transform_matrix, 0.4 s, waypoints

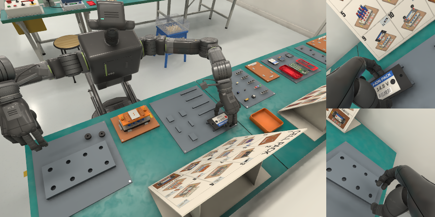R 524 -381 146, 0 0 -100, 100 0 0, 38, tips 15 20 125, 24 74 125, 6 73 125, -10 40 66, -21 39 59. L 689 288 22, 0 0 -100, -100 0 0, 56, tips 15 -11 124, 24 -81 125, 6 -82 125, -10 -40 63, -21 -39 56. Base. Camera 960 -217 639, -55 37 -75, 50 86 5
right matrix: -0.004 1.000 0.003 0.524 1.000 0.004 0.001 -0.381 0.001 0.003 -1.000 0.146; gripper: 0.038; thumb: 0.015 0.020 0.125; index: 0.024 0.074 0.125; middle: 0.006 0.073 0.125; ring: -0.010 0.040 0.066; little: -0.021 0.039 0.059
left matrix: 0.000 -1.000 -0.002 0.689 -1.000 0.000 -0.004 0.288 0.004 0.002 -1.000 0.022; gripper: 0.056; thumb: 0.015 -0.011 0.124; index: 0.024 -0.081 0.125; middle: 0.006 -0.082 0.125; ring: -0.010 -0.040 0.063; little: -0.021 -0.039 0.056
base: 0.000 0.000 0.000

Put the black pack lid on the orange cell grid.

right matrix: -0.004 1.000 0.006 0.524 1.000 0.004 0.000 -0.381 0.000 0.006 -1.000 0.147; thumb: 0.015 0.020 0.124; middle: 0.007 0.074 0.125
left matrix: 0.001 -1.000 0.000 0.656 -1.000 -0.001 -0.004 0.226 0.004 0.000 -1.000 0.059; gripper: 0.041; thumb: 0.016 -0.023 0.123; index: 0.024 -0.074 0.125; middle: 0.006 -0.076 0.124; ring: -0.010 -0.040 0.059; little: -0.021 -0.039 0.053
